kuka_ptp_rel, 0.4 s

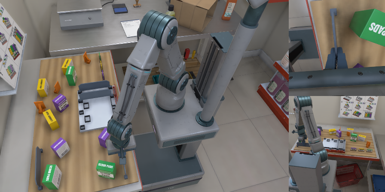R joints -38 21 4 129 -3 30 -47, 350 248 56, 0 0 -100, 100 2 0, 3. Torso joints 533. Base. Camera 379 640 918, -18 -62 -77, -97 23 4

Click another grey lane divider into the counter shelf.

PTP_REL {A1 0.84, A2 -4.66, A3 0.34, A4 -0.81, A5 1.40, A6 5.18, A7 0.66}
GRIP(0.0)
